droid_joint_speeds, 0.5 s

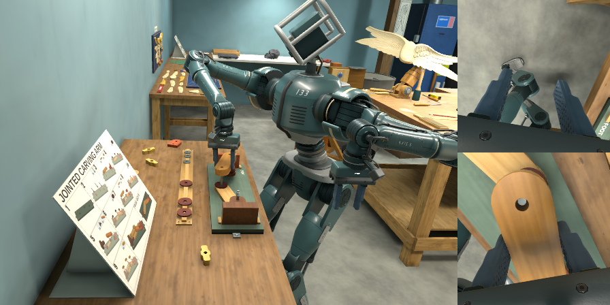R joints 111 25 -118 118 -78 61 42, 353 -59 96, -4 7 -100, 68 -73 -8, 50. L joints 105 104 -95 130 93 -100 -94, 271 421 157, 0 0 -100, 86 -51 0, 48. Torso joints 376. Base. Camera 1030 909 631, -54 -75 -38, -83 56 6

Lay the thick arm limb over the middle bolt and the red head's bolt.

[-0.06, -0.17, -0.08, -0.06, -0.13, 0.02, 0.15, 0.63, 0.00, 0.00, 0.00, 0.00, 0.00, 0.00, 0.00, 0.56, 0.000, 0.000, 0.000, 0.000]
